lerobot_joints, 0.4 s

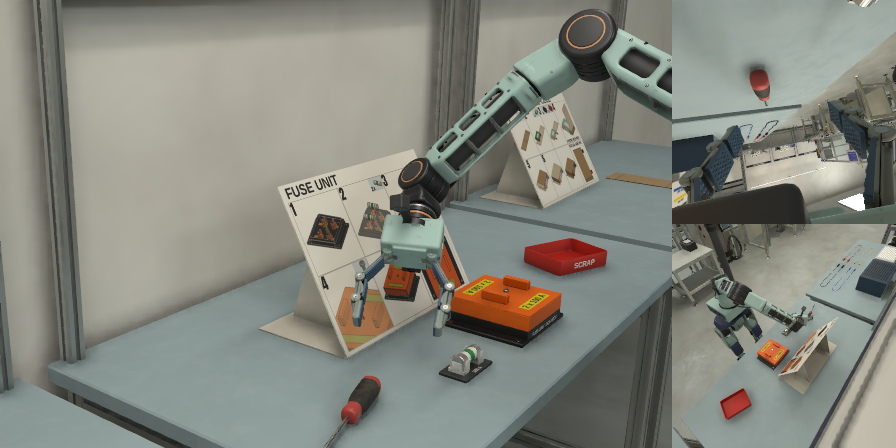R joints 20 64 38 91 23 54 54, 473 270 107, -32 76 -56, -91 -40 -2, 109. Torso joints 442. Base. Camera -148 1289 610, 56 -78 -29, -81 -59 2
{"j1.pos": 20.4, "j2.pos": 64.4, "j3.pos": 38.4, "j4.pos": 90.9, "j5.pos": 22.6, "j6.pos": 54.0, "j7.pos": 53.6, "grip.pos": 79, "t1.pos": 442.4, "forward.pos": 0.0, "left.pos": 0.0, "turn_left.pos": 0.0}

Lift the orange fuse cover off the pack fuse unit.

{"j1.pos": 17.8, "j2.pos": 55.6, "j3.pos": 32.7, "j4.pos": 88.2, "j5.pos": 5.2, "j6.pos": 65.4, "j7.pos": 50.7, "grip.pos": 86, "t1.pos": 442.3, "forward.pos": 0.1, "left.pos": 0.1, "turn_left.pos": 0.0}
